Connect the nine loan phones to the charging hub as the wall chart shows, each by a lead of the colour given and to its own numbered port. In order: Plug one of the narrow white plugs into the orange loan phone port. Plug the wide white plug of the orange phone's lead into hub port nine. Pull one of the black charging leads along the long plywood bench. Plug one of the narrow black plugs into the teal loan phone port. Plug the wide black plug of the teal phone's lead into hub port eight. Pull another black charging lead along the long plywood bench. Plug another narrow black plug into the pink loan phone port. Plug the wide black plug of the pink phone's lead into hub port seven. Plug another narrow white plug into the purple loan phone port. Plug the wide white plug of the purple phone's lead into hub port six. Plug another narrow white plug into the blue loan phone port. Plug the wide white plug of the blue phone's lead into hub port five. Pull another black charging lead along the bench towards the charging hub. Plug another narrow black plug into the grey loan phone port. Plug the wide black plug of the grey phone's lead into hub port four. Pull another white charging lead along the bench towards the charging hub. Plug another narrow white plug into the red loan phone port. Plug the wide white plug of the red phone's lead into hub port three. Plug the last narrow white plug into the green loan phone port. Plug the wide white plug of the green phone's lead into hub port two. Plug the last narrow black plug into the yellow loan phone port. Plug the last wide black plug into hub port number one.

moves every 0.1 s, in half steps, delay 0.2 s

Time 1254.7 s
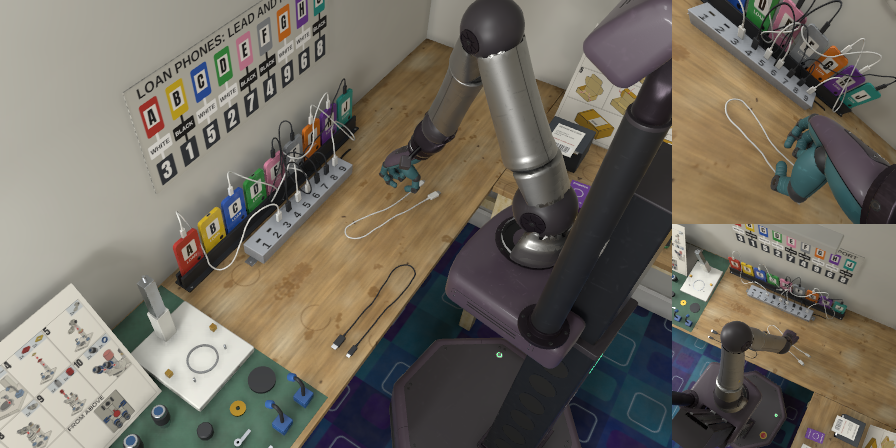C550 R546772504517597485426523564011t517528607i517566608m507543574r490540566l478539560e566635461

R525496515500584500500
R525496515500584500500
R525498515500582500500
R526500517502582500500
R521500516502582500500
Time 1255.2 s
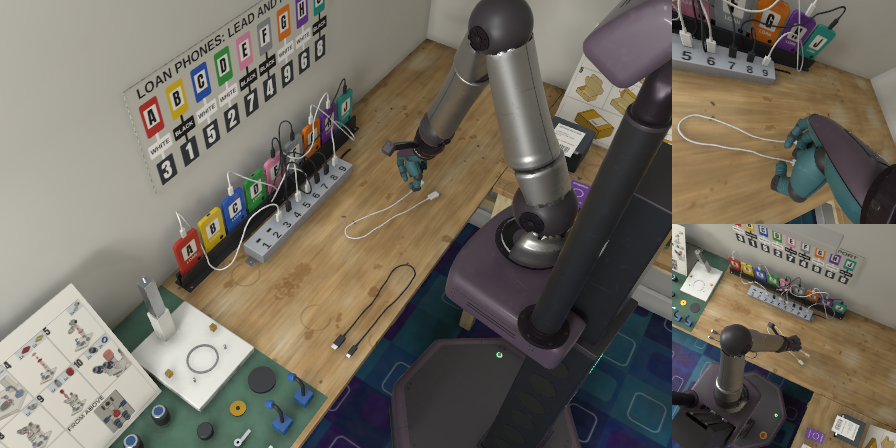C550 R550771507506597477475524594011t517528607i517566608m507543574r490540566l478539560e569633460

R519500517504584499500
R521502516504584497500
R519502517504584497500
R519502517504582497500
R518504517504582497500e479516518
